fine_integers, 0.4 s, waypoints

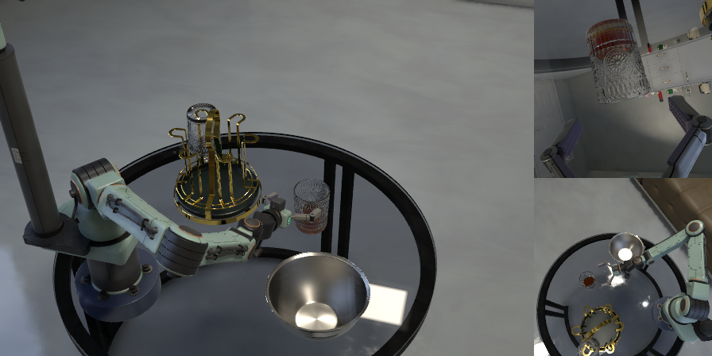R 233 -318 112, 90 -24 -35, 26 97 -1, 92. Camera -883 -595 1146, 73 22 -64, 28 -96 -2
23316,-31826,11240,2422,19212,-1833,9199

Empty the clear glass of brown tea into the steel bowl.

24406,-31985,10027,2844,19173,-2122,9200
